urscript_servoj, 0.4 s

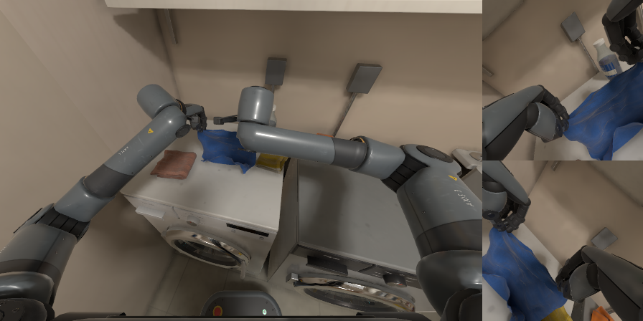R joints 68 45 -62 117 33 -91 79, 598 -24 1030, 21 -5 -98, 98 0 21, 0, tips 17 46 121, 24 53 124, 6 56 124, -13 50 121. L joints 38 46 -27 114 37 -76 36, 641 153 1011, 20 -6 -98, -95 24 -21, 0, tips 18 -45 121, 25 -59 125, 6 -56 124, -13 -52 121. Torso joints 610. Base. Head 0 46. Camera 130 0 1366, 70 0 -72, 0 -100 0
servoj([1.1911, 0.7916, -1.0775, 2.0410, 0.5840, -1.5876, 1.3714]) # right
rq_move(255) # right
set_thumb([0.017, 0.046, 0.121]) # right
set_index([0.024, 0.053, 0.124]) # right
set_middle([0.006, 0.056, 0.124]) # right
set_ring([-0.013, 0.050, 0.121]) # right
servoj([0.6702, 0.8039, -0.4796, 1.9971, 0.6383, -1.3244, 0.6345]) # left
rq_move(255) # left
set_thumb([0.018, -0.045, 0.121]) # left
set_index([0.025, -0.059, 0.125]) # left
set_middle([0.006, -0.056, 0.124]) # left
set_ring([-0.013, -0.052, 0.121]) # left
set_torso([0.610])
set_base([0.000, 0.000, 0.0000])
set_head([-0.0008, 0.8009])

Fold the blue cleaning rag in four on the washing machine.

servoj([1.2667, 0.7984, -1.0562, 2.0677, 0.5567, -1.6560, 1.3859]) # right
set_thumb([0.020, 0.061, 0.113]) # right
set_index([0.023, 0.042, 0.119]) # right
set_middle([0.006, 0.049, 0.121]) # right
servoj([0.6980, 0.8184, -0.4270, 2.0400, 0.6203, -1.3143, 0.6439]) # left
set_thumb([0.020, -0.062, 0.113]) # left
set_index([0.024, -0.044, 0.119]) # left
set_middle([0.006, -0.051, 0.122]) # left
set_torso([0.609])
set_base([0.000, 0.000, 0.0003])
